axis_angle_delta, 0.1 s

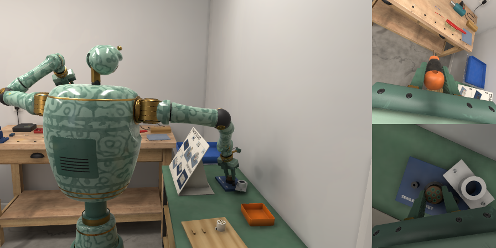R 417 -604 49, 28 -20 -94, -57 -82 1, 35. L 402 328 489, 65 -1 -76, 38 -86 33, 32. Base. Camera -1176 -581 686, 97 15 -21, 16 -99 4

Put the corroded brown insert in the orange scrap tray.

right position: 0.0 0.0 0.0; rotation: -0.67 0.74 0.07 0.4; gripper: 2.7
left position: 0.0 0.0 0.0; rotation: -0.10 -0.99 0.06 0.1; gripper: 0.0
base: 0.0 0.0 0.0
